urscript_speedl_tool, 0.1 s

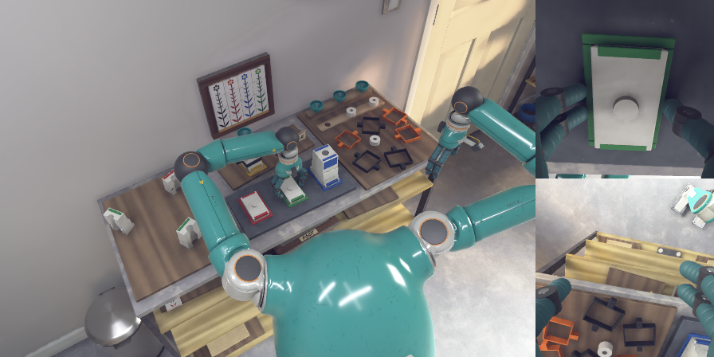R 454 935 807, 0 100 1, -73 1 -68, 99, tips 0 -59 145, 12 57 147, -12 57 147. L -10 1079 848, 0 100 -1, 89 0 46, 69, tips 0 44 146, 12 -42 147, -12 -43 147. Base. Camera 1117, -6 77 64, 100 8 0

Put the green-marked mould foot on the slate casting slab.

speedl(in_tool([0.000, 0.000, 0.000, 0.00, 0.00, 0.00]), a=5) # right
rq_move(55) # right
set_thumb([0.000, 0.000, 0.000]) # right
set_index([0.000, 0.000, 0.000]) # right
set_middle([0.000, 0.000, 0.000]) # right
speedl(in_tool([0.000, 0.000, 0.000, 0.00, 0.00, 0.00]), a=5) # left
rq_move(106) # left
set_thumb([0.000, 0.000, 0.000]) # left
set_index([0.000, 0.017, 0.002]) # left
set_middle([0.000, 0.026, 0.002]) # left
set_base([0.000, 0.000, 0.00])
